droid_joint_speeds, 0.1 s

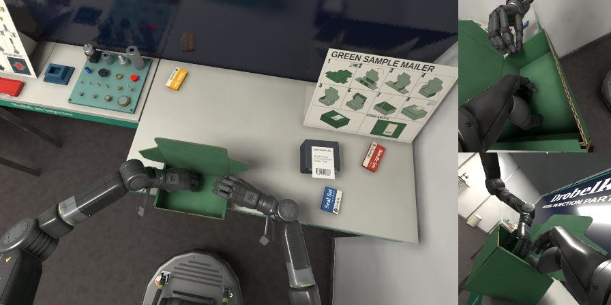R joints 27 29 -31 76 127 -60 -97, 479 -75 890, 21 76 -61, 5 61 79, 9, tips 16 40 122, 21 64 126, 4 64 125, -13 65 121, -28 67 109. L joints 50 30 -63 85 75 -57 -34, 477 60 817, 1 0 -100, -27 96 -1, 51, tips 10 -15 124, 22 -81 125, 4 -81 125, -13 -81 122, -27 -83 109. Torso joints 326. Base. Camera 328 -133 1715, 33 6 -94, 18 -98 0

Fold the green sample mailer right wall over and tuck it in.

[0.00, -0.04, 0.01, -0.11, 0.01, -0.06, -0.08, 0.73, 0.002, -0.023, -0.005, 0.000, 0.000, 0.000, 0.000, 0.000, 0.000, 0.000, 0.000, 0.000, 0.000, 0.000, 0.000, 0.00, -0.01, 0.00, -0.02, 0.01, 0.00, -0.01, 0.50, 0.000, 0.000, 0.000, 0.000, 0.000, 0.000, 0.000, 0.000, 0.000, 0.000, 0.000, 0.000, 0.000, 0.000, 0.000, -0.001, 0.000, 0.000, 0.00]
